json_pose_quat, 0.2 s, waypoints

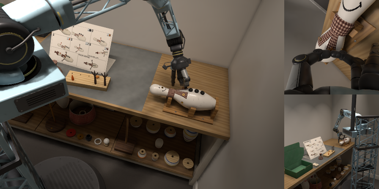R 827 -108 133, -10 -63 -77, 40 68 -61, 0, tips 0 -13 156, 30 121 160, 0 6 158, -30 120 161. Base. Camera 22 -619 961, 48 51 -71, 79 -61 10
{"arm": {"position": [0.827, -0.108, 0.133], "rotation": [0.024, 0.209, 0.917, -0.339], "gripper": 0.000, "thumb": [0.000, -0.013, 0.156], "index": [0.030, 0.121, 0.160], "middle": [0.000, 0.006, 0.158], "ring": [-0.030, 0.120, 0.161]}, "base": [0.000, 0.000, 0.000]}

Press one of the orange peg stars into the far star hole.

{"arm": {"position": [0.825, -0.112, 0.126], "rotation": [0.023, 0.208, 0.917, -0.339], "thumb": [0.000, -0.009, 0.154], "index": [0.030, 0.113, 0.166], "middle": [0.000, -0.001, 0.155], "ring": [-0.030, 0.112, 0.167]}}
